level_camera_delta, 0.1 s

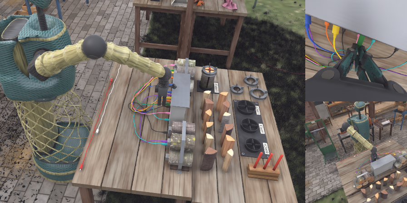R 115 1270 1371, -1 100 0, -6 0 -100, 6. Base. Camera 1405, 3 68 74, 100 -5 0

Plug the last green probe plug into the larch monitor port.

R508499499500500499494 B500500500
